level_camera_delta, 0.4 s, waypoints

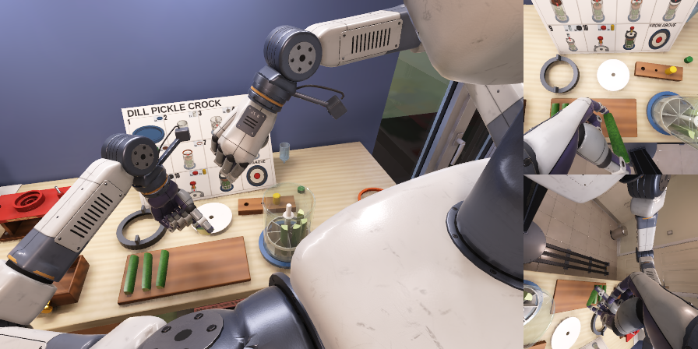R -53 326 415, -30 89 34, -46 18 -87, 9, tips 15 30 124, 15 64 126, 6 43 74, -10 40 66, -21 39 59. L -141 479 410, 65 68 -35, 40 -69 -60, 66, tips 15 9 124, 15 -101 125, 6 -43 64, -9 -41 57, -22 -41 52. Base. Camera 621, -1 63 78, 100 2 0

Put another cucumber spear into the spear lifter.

R483490488500499502499t500500500i500500500m500500500r500500500l500500500 L528438505457466453486t500487502i500514503m500499499r499499499l500500499 B500500500
